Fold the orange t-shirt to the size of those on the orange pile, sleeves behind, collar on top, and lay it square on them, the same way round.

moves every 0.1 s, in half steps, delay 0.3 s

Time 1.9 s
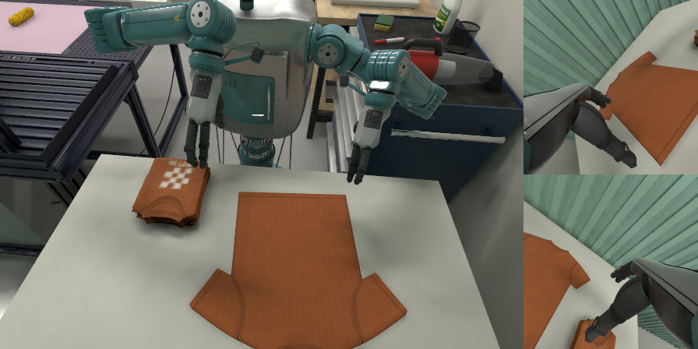C550 R476608360500600500473500404096t515488623i521606624m504606625e419578416 L559634373500600500527500596096t515512623i521394624m504394625e616628427

hold
B503503500
B509512500
B517524500
B525535500
B531543500
B534547500
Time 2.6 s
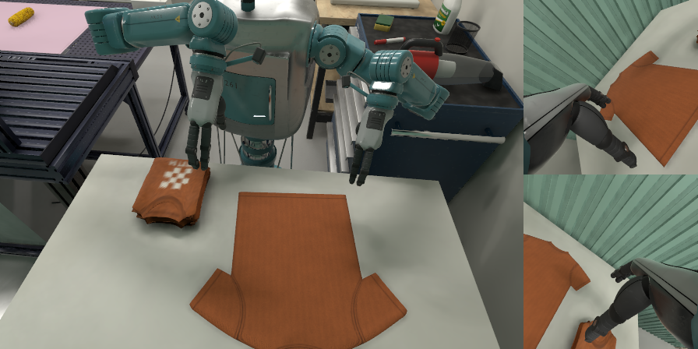C550 R476607358500600500473500404096t515488623i521606624m504606625e420578414 L560634371500600500527500596096t515512623i521394624m504394625e618628425

B535547500
B533543500
B528537500
B520528500
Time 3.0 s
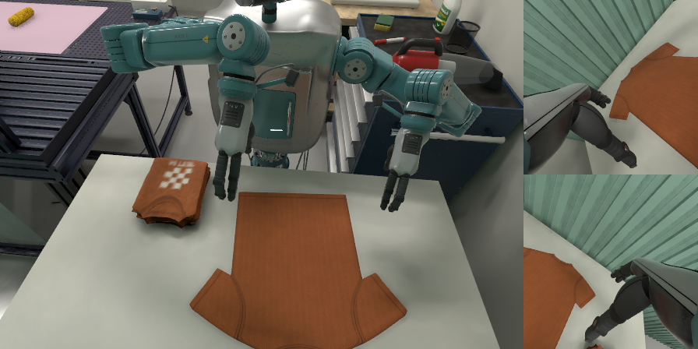C550 R490608341500600500473500404096t515488623i521606624m504606625e434578397 L574634354500600500527500596096t515512623i521394624m504394625e631628408

B512517500
hold
hold
hold
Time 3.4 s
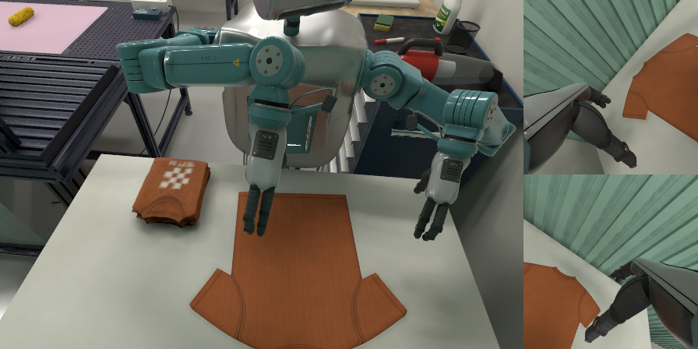C550 R504608323500600500473500404096t515488623i521606624m504606625e446578381 L587635336500600500527500596096t515512623i521394624m504394625e644628392

hold
hold
hold
hold
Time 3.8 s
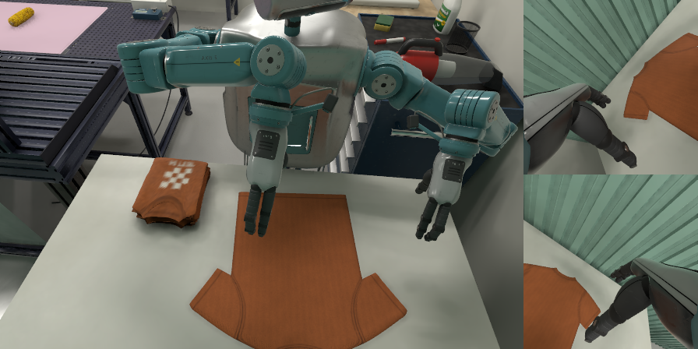C550 R504607324500600500473500404096t515488623i521606624m504606625e447578380 L587634336500600500527500596096t515512623i521394624m504394625e645628391

R499502504500498500500t500504501i500497501m500496500 L498500498500502500500t500497501i500503501m500504500
R497504508500496500500t500509501i500491501m500491500 L495502493t500491501i500509501m500509500
R494506511500494500500t500510501i500489501m500488500 L491502491500504500500t500488501i500511501m500512500
R492508515500492500500t500513500i500488500m500488500 L490502488500506500500t500489500i500512500m500512500
R493510519500490500500t500512500i500489500m500488500 L484502484500508500500t500489500i500511500m500512500
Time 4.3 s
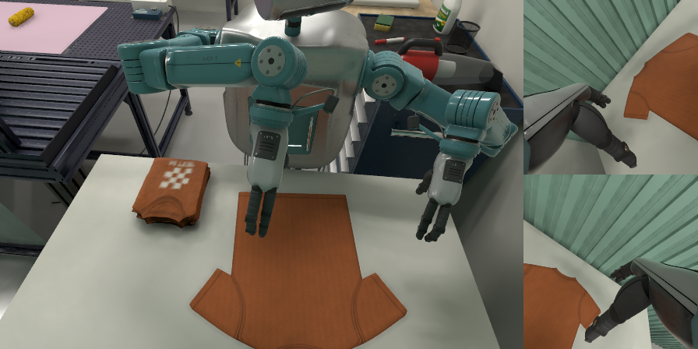C550 R504608324500600500474500403096t515489623i521605624m504605625e447578380 L587634336500600500527500596096t515512623i521395624m504395625e645628390

R491514523500488500500t500512500i500489500m500488500 L481502481500510500500t500488500i500511500m500512500
R488516529500484500500t500513500i500489500m500488500 L475504478500512500500t500486500i500511500m500512500
R485520534502480500500t500512500i500489500m500488500 L470506473500514500500t500488500i500511500m500512500
R484522540502478500500t500506500i500493500m500493500 L466508471500516502500t500498500i500501500m500501500
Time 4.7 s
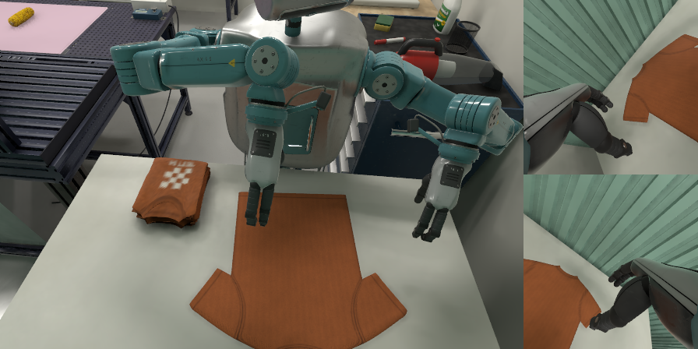C550 R503609327500600500479500402071t515504624i521590626m504590625e443579380 L585635333500600500531500595072t515497624i521410626m504410625e646624389

R484526542500476500500t500506499i500495499m500497499 L462508468498518502500t501488498i500508499m500504499
R481528544500474500500t500499500i500498500m500498500 L456510467498520502500t500498500i500504500m500503500
R481530544502472500500t500503500i500497500m500497500 L450510466500520500500t500497500
R483530544502474500500t500507499i500494499 L448512468500520500500t500492499i500507499m500504500
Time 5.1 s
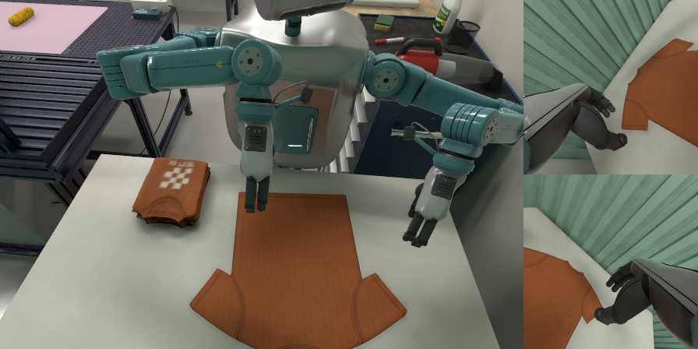C550 R500613334500600500493500400044t515517624i521577626m504576625e434582382 L579636328501600501540499592046t515484625i521422626m504423625e646615386

R486530542502474500500t501521495i500486497m500493498 L448512470500520500500t499500500i500500499m500501500
R486530540502472500500t500501500i500499500m500499500 L450512472500520500500i500498500
R488530541500472498500t500494501i500504501e456522526 L447512474498520500500t500505501i500496501
R488532539500474498500 L447514476498520500500
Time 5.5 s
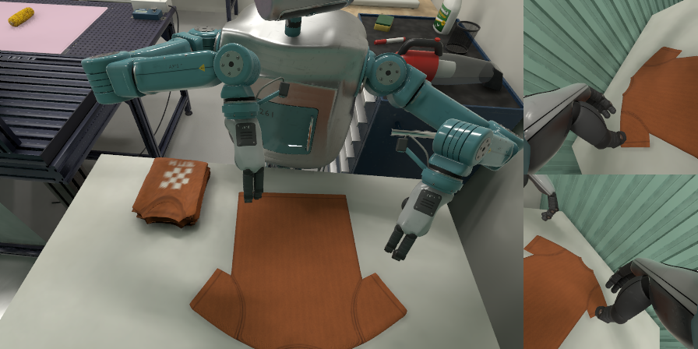C550 R497619342500600500510500400040t515519624i521574625m504574625e424588386 L571638322500600500551499586039t516480624i521426626m504425625e637624374

R490532537500474500500 L445514478500520502500t500501500
R493532535502472500500 L444514480500520502500
R493532533502472500500i500501500 L442514481500520500500
R493532533500472500500 L440514483498520500500
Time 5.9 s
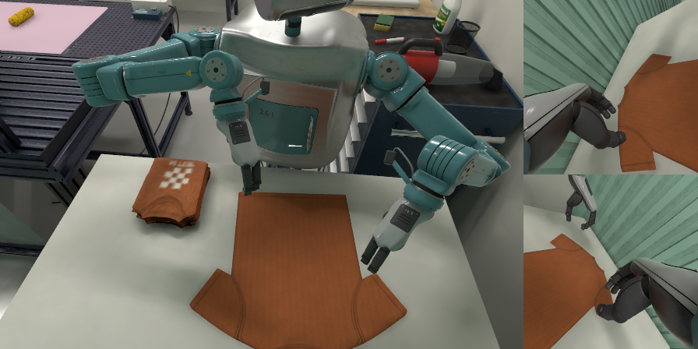C550 R494626351500600499531499405034t515522624i521571625m504572625e416593390 L558641316501600500565499576039t515480624i521426626m504426625e627630366

R495534532500472500500 L436516484498520500500
R497534532500472500500 L429518485500522500500
R499536532502470500500 L425518487500522500500
R499536532502470500500 L421518488500522502500
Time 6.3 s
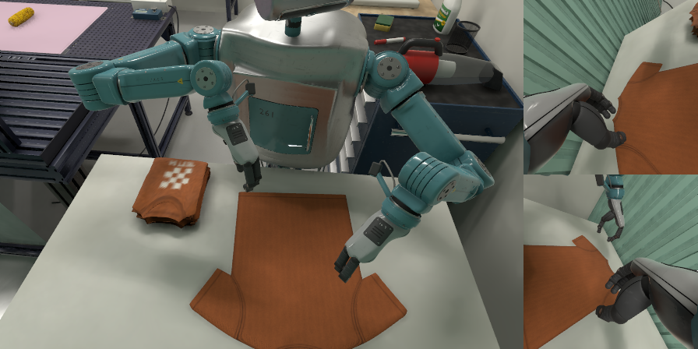C550 R492633359500600499550500413036t515521624i521572625m504572625e409599395 L546644312500600500576500566039t515480624i521426626m504426625e617633359

R500536530500470500500 L419518490500522502500
R500536530500470500500 L416520492500520500500
R498538530500470500500 L416520494498520500500
R498538528500470498500 L418522494498522502500
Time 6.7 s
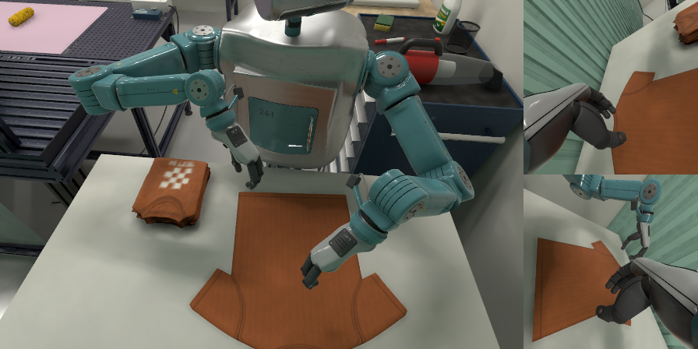C550 R492640365500600500567500426037t515521624i521573625m504572625e405605399 L531648309500600500585499553039t515480624i521426626m504426625e604635353

R500538526502470498500 L420522496500522502500
R500538524502470500500 L422524496500522500500
R501540522500470500500 L424524497498520500500
R501540518500470500500 L430526498498520502500
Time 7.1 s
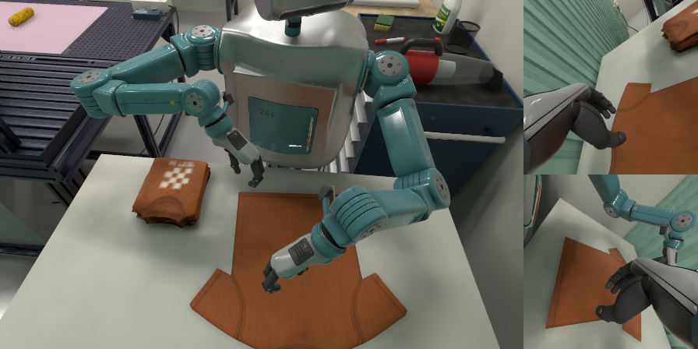C550 R492648372500600499582499442037t515521624i521573625m504572625e402610404 L513652307500600500592500539039t515480624i521426626m504426625e590635349

R500540516500470500500 L436526499500520502500
R500540512500474500500 L441530499500520500500
R501540510500478500500e499514504 L445530500500516500500
R501542510500480500500 L449534501500514502500
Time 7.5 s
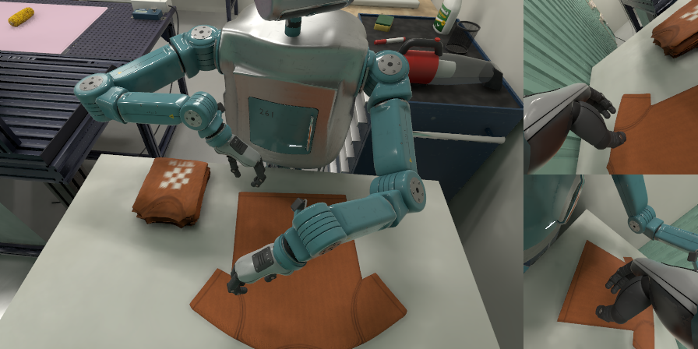C550 R492655376500600500591500459037t515521624i521573625m504572625e401615406 L499657307501600500597499526039t515480624i521426626m504426625e576634348

R501542508500482500500 L454538499498512502500
R499542508500484500500 L458540500498510500500
R499540508500486500500 L462540500500510500500
R499536506500488500500 L467538501500510500500
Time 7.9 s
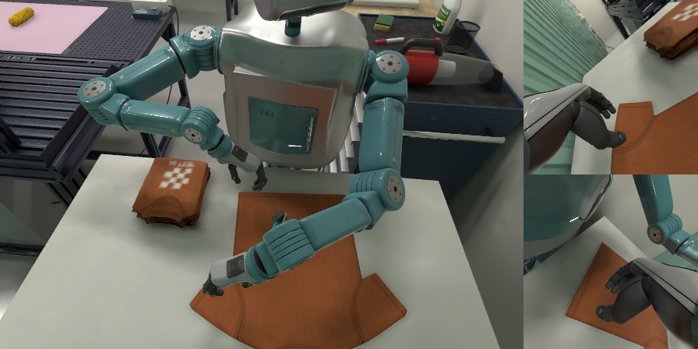C550 R492664378500600500597500477037t515521624i521573625m504572625e401619407 L487663307500600501599500513039t515480624i521426626m504426625e564633348

R501534504500488500500 L471536502498508500500
R502528502500490500500 L478532501498506500500e471488506
R500524502500492500500 L482528501500506500500e477484505
R500520502500494500500 L486520500e481486503
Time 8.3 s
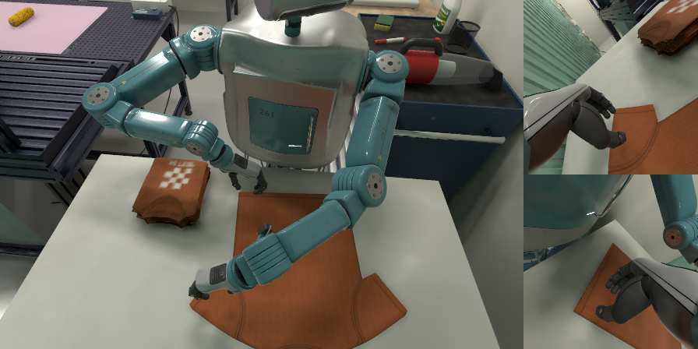C550 R492672380500600500599500488037t515521624i521573625m504572625e402623408 L478672307500600501600500505039t515480624i521426626m504426625e555632351

R500516500500494500500 L488516500500504502500e483492504
R500510498 L492512501e488492502
R500508500500498500500 L496510501500502500500e491494503
hold
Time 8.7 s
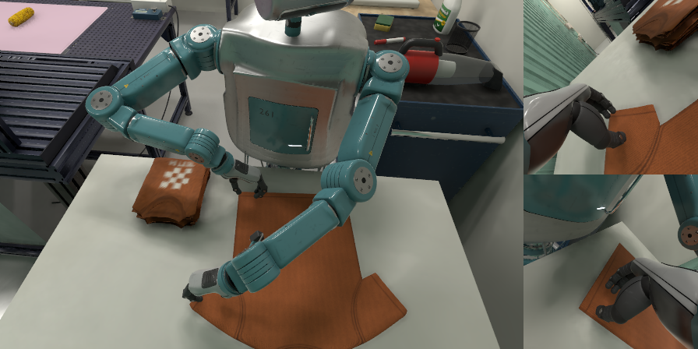C550 R492678381500600500600500495037t515521624i521573625m504572625e402626408 L473678307501600500600499500039t515480624i521426626m504426625e549629352

L498502500
hold
hold
hold
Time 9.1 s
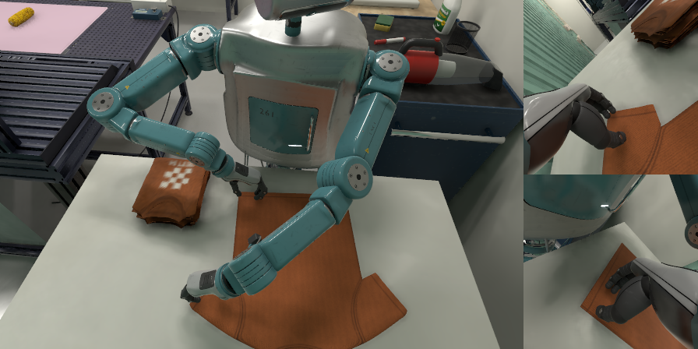C550 R492680381500600500600500497037t515521624i521573625m504572625e403627408 L472680307500600500600500498039t515480624i521426626m504426625e547628352

R500504500 L498504500
R498510502 L496510499
R498514502 L494514501
R498516502 L494516501
R500514502500498502500 L496514501
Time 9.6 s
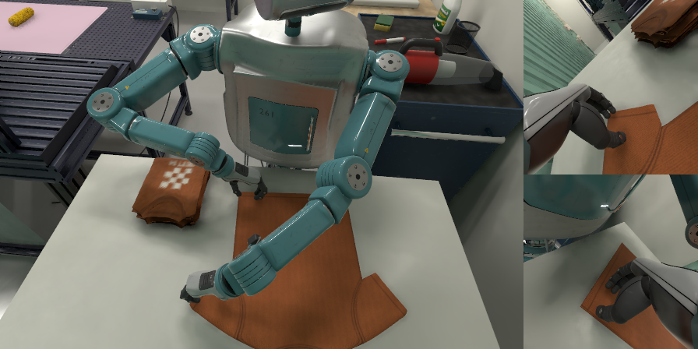C550 R492680381500600500600500497037t515521624i521573625m504572625e403627408 L472681307500600500600500498039t515480624i521426626m504426625e546627353

R500510502 L498510500
R500506500500500500500 L500508500
R500506500 L500508500
R498506500 L500508500
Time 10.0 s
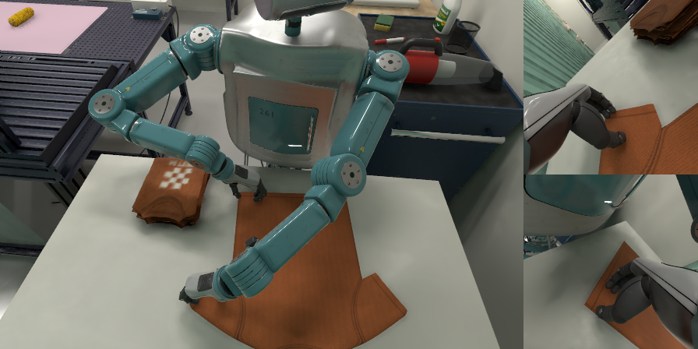C550 R492683381500600500600500498037t515521624i521573625m504572625e403628409 L470684307500600500600500498039t515480624i521426626m504426625e544627354

R500506500 L500510500
R500506500
R500508500
hold
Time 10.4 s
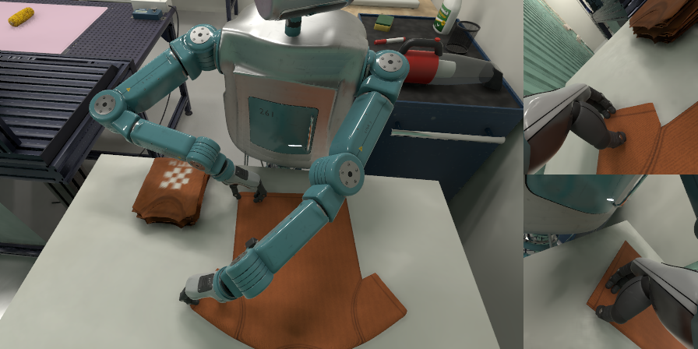C550 R492685381500600500600500498037t515521624i521573625m504572625e403629409 L470685307500600500600500498039t515481624i521426626m504426625e543627354

Ri500501501m500501501
Rm500502501
Rt500500501
Lm500499500
R498506500
Ri500502501m500502501 Li500498500m500499501
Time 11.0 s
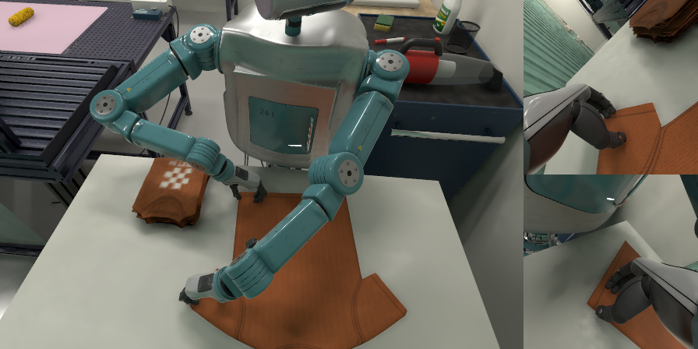C550 R492685381500600500600500498036t515521624i521572625m504571625e403629409 L470685307499600500600501498039t515481624i521427625m504426625e542627355

Lt500499501
Rt500500499i500502500m500502501
Ri500503500 Lt501499500i501498500
hold
Lm500499500
hold
Rt500502500i500498500m500498500 Lt500496500i500501501m500503500
R500506500t500504501i500495500m500495500 L504510499500500500500t500495500i500504500m500505500
R502506500i500495500 L506510499t500495500
R504506501t500504500i500495500m500495500 L508510499t500495500i500505500m500505500
R504506499t500505500i500495500m500495500 L508510499t500495500i500504500m500505500
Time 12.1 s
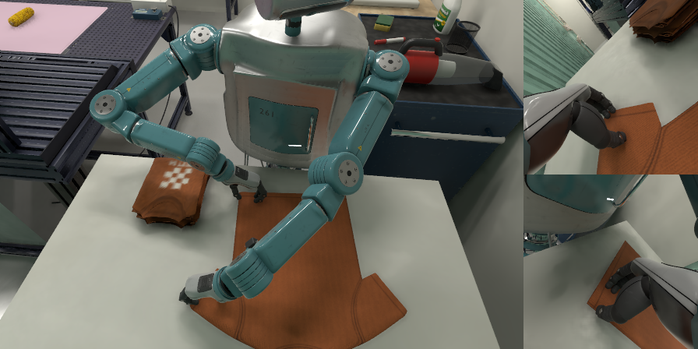C550 R492685381501600500600499498036t515521624i521572625m504572625e403629409 L470685307500600500600500498040t515481624i522425625m504426625e542627355

R504506499t500505500i500495500m500495500 L508510499i500504500m500505500
R502508500t500505500i500495500m500495500 L510510499t500495500i500505500m500505500
R502508500t500505500i500495500m500495500 L510510499t500495500m500505500
R502506500t500505500i500495500m500495500 L508510499t499495500i500504500m500505500
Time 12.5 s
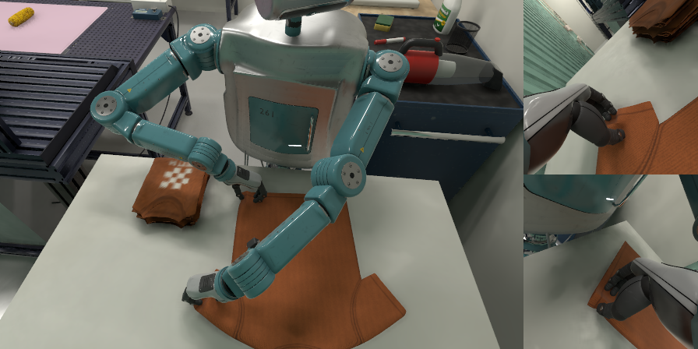C550 R493685381500600500600500498025t515526624i521566625m504566625e404629408 L471685307499600500600501498028t515475625i522430625m504433625e544628354

R502506500t500505500i500495500m500495500 L508510499t499495500i500504500m500505500
R502506500t500505500i500495500m500495500 L508510499t499495500i500504500m500505500
R504508499t500505500i500495500m500495500 L510510499t500495500i500504500m500505500
R504506499t500506500i500495500m500495500 Lt500495500i500504500m500505500
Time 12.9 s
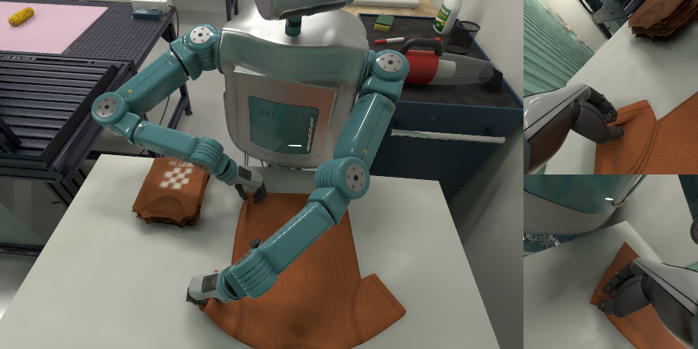C550 R494685381500600500600500498015t516531625i521561625m504560625e404630407 L472685307499600500600501498019t516471625i521435625m504438625e546629353

R504506501t500506499i500495500m500495500 L508510499t500495500i500504500m500505500
R504508501t500507499i500495500m500495500 L508510499t500495500i500504501m500505500
R502506500t500505499i500494499m500495500 Lt500494500i500504501m500505500
Rt500505499i500497499m500499500 Lt500494500i500505500m500506500
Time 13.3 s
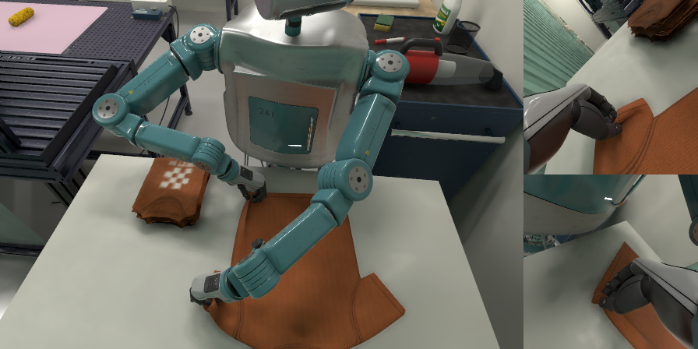C550 R495685381500600500600500498003t515536625i521554626m504554625e405630407 L473685307499600500600501498007t515464625i521441625m504445625e548630353

Rt502518494i499490496m500495497 Lt500492499i500507499
Rt503530488i498483492m501491495 Lt500497499i500507499m500502499
Rt505538482i498478489m501489494 Li500507498
L506510501t500488496i499506497m500505497
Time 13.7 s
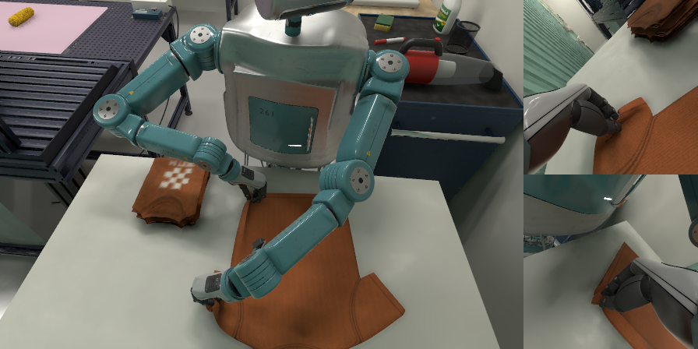C550 R496685381500600499600500498000t515536626i521550626m504550626e406630406 L474685307499600500600501498000t515462626i521445626m504449626e549631353

Lt502475491i498513494m500509496
L504510499t504464484i497520490m501513493
Lt505463482i497522489m502514493
Lm502513493
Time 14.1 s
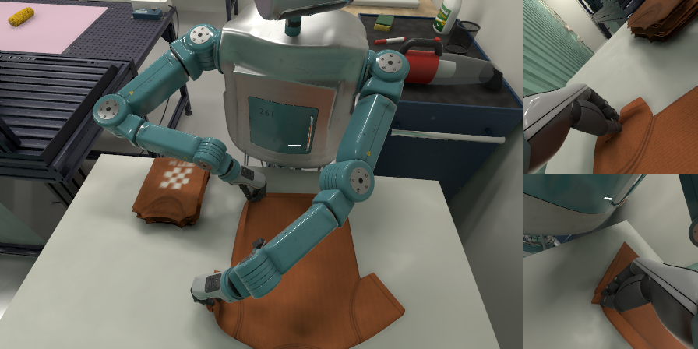C550 R496685381500600500600500498000t515538625i521550625m506549625e406630406 L474685307499600500600501498000t515462626i522448626m504450626e549631353

hold
hold
hold
R500504500502500502500 L502504500
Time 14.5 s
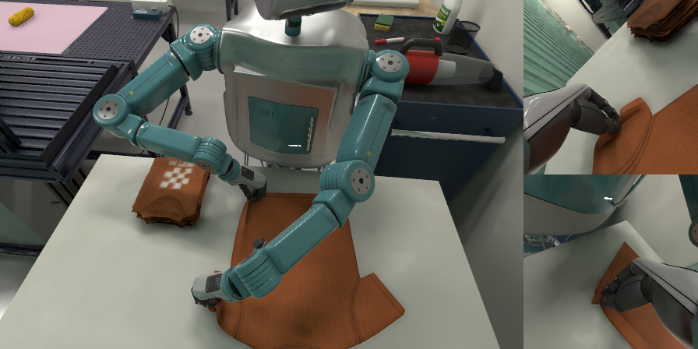C550 R496685381500600500600500498000t515538625i521550625m506549625e406630406 L474685307499600500600501498000t515460626i522448626m503451626e549631353

L504500501
R502500500501500506500 L506488499500500502500
R502496500501500510500 L508476499501500506500e528498488
R506494499502500514500 L512466500501502510500e541498484
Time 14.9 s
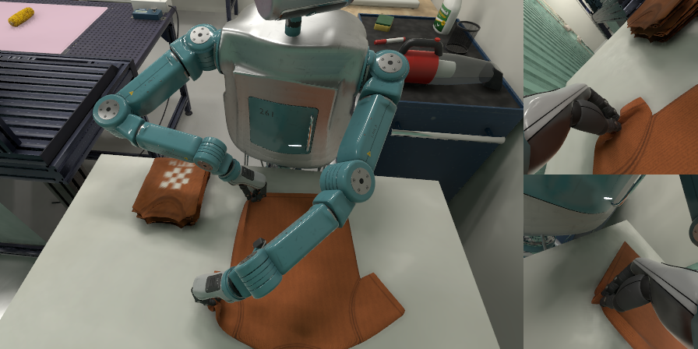C550 R496685381499600500600501498000t515538625i521550625m506549625e406630406 L474685307500600500600500498000t515460626i522448626m504451626e549631353

R508490499502500516500 L518462501501500510500
R510490499501500518500 L526460500501500510500
R512490500499500518500 L531462498502500512500
R514490500499500518500 L536464499502500512500
